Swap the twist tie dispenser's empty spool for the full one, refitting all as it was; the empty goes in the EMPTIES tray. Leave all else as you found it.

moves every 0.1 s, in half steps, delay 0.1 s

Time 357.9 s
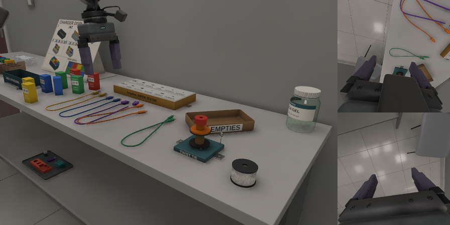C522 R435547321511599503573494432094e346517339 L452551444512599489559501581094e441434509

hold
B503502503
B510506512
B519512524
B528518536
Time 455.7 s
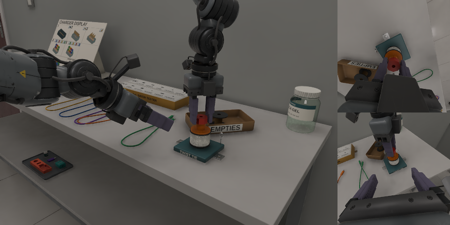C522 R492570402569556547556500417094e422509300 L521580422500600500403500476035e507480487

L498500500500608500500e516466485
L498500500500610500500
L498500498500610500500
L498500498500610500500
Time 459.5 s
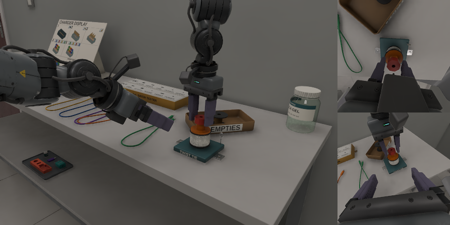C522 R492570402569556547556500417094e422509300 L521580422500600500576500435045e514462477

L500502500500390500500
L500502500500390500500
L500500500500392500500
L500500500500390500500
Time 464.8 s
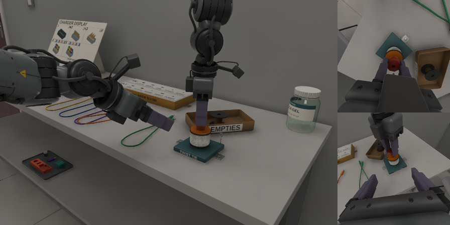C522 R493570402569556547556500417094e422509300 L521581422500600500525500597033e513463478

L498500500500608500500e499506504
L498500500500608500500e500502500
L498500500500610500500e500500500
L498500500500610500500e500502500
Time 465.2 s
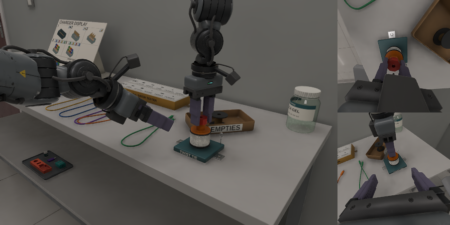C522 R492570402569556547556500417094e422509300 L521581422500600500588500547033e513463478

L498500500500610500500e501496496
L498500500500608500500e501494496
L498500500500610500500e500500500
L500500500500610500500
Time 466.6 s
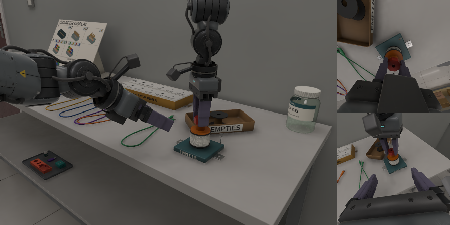C522 R492570402569556547556500417094e422509300 L521581422500600500522500402033e515456472

hold
hold
hold
L500500500500482500500
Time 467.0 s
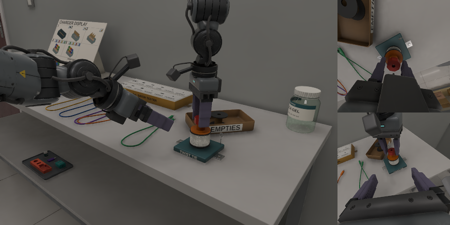C522 R492570402569556547556500417094e422509300 L521581422500600500522500402045e515456472

L500500500500452500500
L500500500500422500500
L500500500500404500500
L500500500500394500500
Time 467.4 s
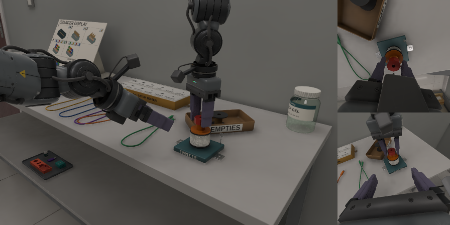C522 R492570402569556547556500417094e422509300 L521581422500600500553500415045e514459475

L500500500500390500500
L502500500500390498500
L500500500500392498500
L500500500500392500500
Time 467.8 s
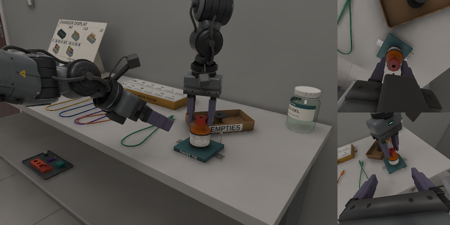C522 R492570402569556547556500417094e422509300 L521581422500600500598500481045e512467481

L500502500500392500500
L500502500500392500500
L500500500500390500500
L500500502500390500500
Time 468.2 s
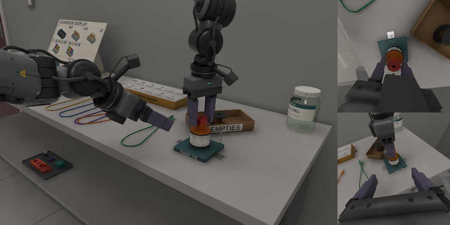C522 R492570402569556547556500417094e422509300 L521581422500600500581500559045e510475485

L500500500500390500500
L500500500500392500500
L500500500500392500500
L500500500500390500500
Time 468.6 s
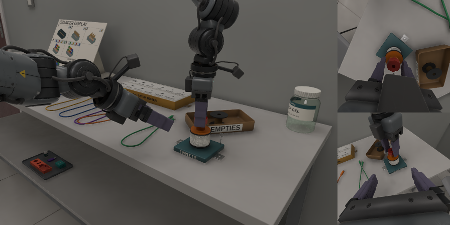C522 R492570402569556547556500417094e422509300 L521581422500600500510500599045e506482487

L500500498500390500500
L500502498500398500500e490516502
L500502500500412500500e500500500
L500500500500438500500
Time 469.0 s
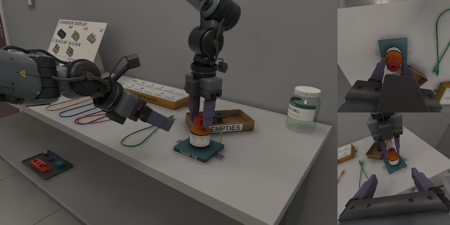C522 R492570402569556547556500417094e422509300 L521581422500600500442500581045e503487488

L500498500500472500500
hold
hold
L500500500500500500460
L500500500500500500460
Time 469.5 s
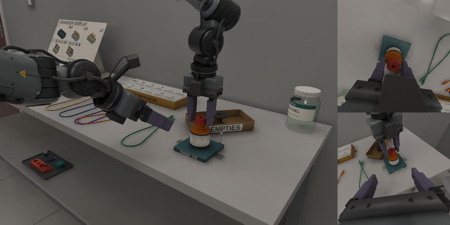C522 R492570402569556547556500417094e422509300 L521581422500600500416500555045e503487488

L500500500500500500460
hold
L500500500500500500467
hold
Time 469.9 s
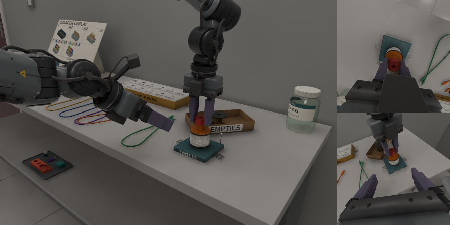C522 R492570402569556547556500417094e422509300 L521581422500600500416500554033e503487488

L500500500500512500500
L500500500500534500500
L500500500500560500500
L500500500500586500500
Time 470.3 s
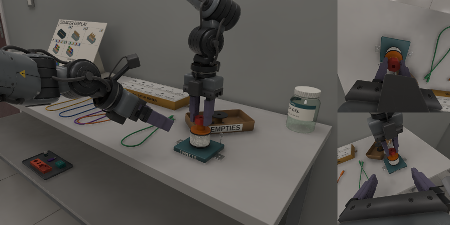C522 R492570402569556547556500417094e422509300 L521581422500600500427500569033e503487488

L500500500500602500500
L500500500500606500500e518466489
L500500500500606500500
L500500500500606500500
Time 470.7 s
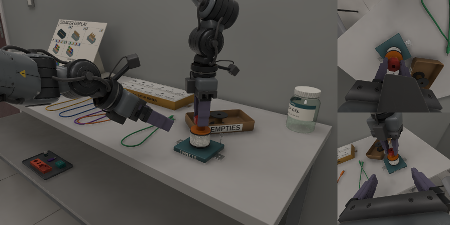C522 R492570402569556547556500417094e422509300 L521581422500600500495500600033e507481487

L500500500500606500500
L500500500500608500500
L500500500500606500500
L500500498500606500500
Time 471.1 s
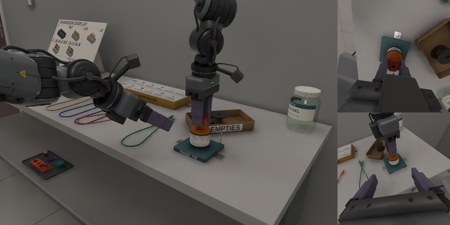C522 R492570402569556547556500417094e422509300 L521581422500600500569500573033e510474485

L500500498500596500500
L500500498500574500500
L500500500500548500500
L500500500500524500500
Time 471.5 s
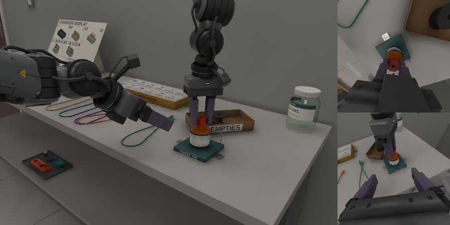C522 R492570402569556547556500417094e422509300 L521581422500600500598500520033e512469482

hold
hold
L500500500500506500520
hold
hold
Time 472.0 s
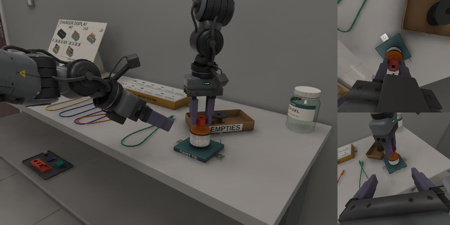C522 R492570402569556547556500417094e422509300 L521581422500600500599500516033e512468481

hold
hold
hold
L500498498
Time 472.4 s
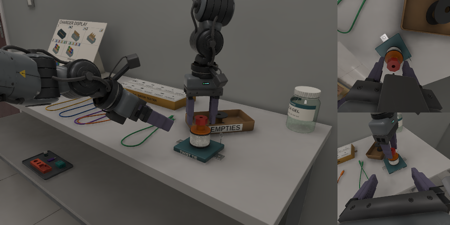C522 R492570402569556547556500417094e422509300 L521581422500600500599500514053e512468481

L500484498
L498466502500500500540
L487448510500500500540
L475438520500500500540e507458533
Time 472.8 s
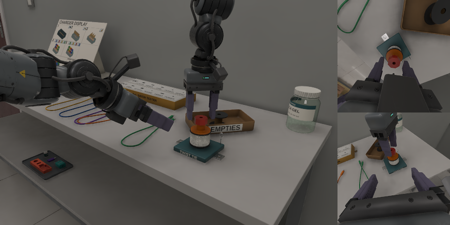C522 R492570402569556547556500417094e422509300 L521576422500600500599500513053e513466482

L452446540500500500540e503460546
L432458555500500500539e496472563
L421466563
L421468563
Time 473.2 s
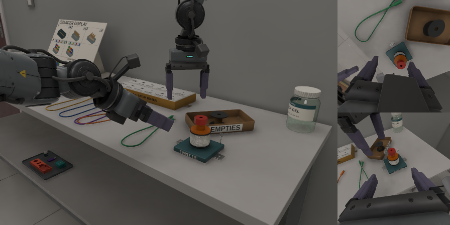C522 R492570402569556547556500417094e422509300 L509565432500600500599500513091e513458493

L423470563
L426472558
L444478543
L466486528
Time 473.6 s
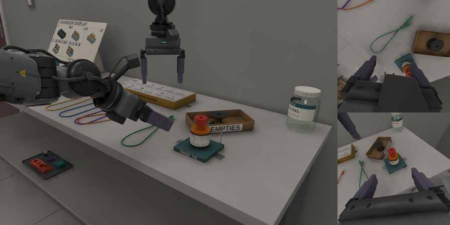C522 R492570402569556547556500417094e422509300 L492558445500600500599500513094e510455507

L484494515
hold
hold
hold
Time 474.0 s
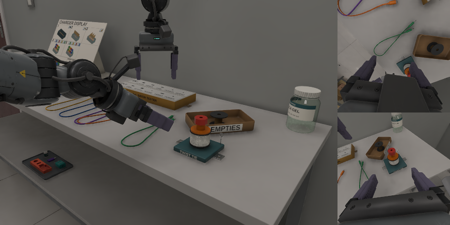C522 R492570402569556547556500417094e422509300 L489557448500600500599500513094e508454510

hold
hold
hold
hold
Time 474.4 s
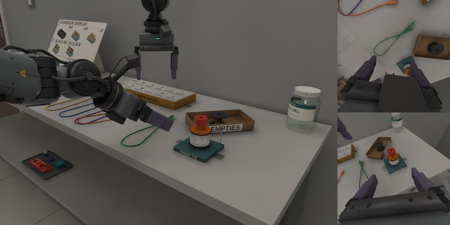C522 R492570402569556547556500417094e422509300 L489557447500600500599500513094e509454510

hold
hold
hold
hold
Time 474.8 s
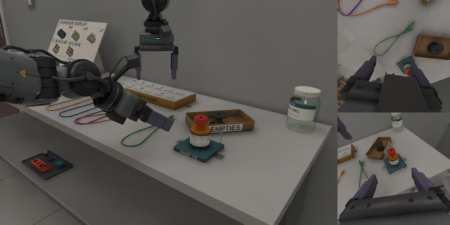C522 R492570402569556547556500417094e422509300 L489557447500600500599500513094e509454510

done
